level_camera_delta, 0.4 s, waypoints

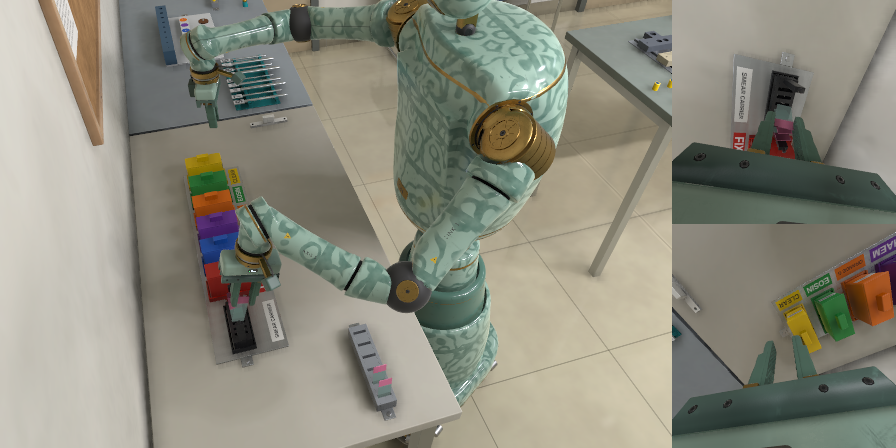R -315 859 1230, 0 100 0, 4 0 -100, 24. L -187 930 705, -24 97 -10, -93 -25 -27, 25. Base. Camera 1039, 0 71 70, 100 0 0

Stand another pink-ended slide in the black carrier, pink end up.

R500500500 L501507500501500499497 B500500500
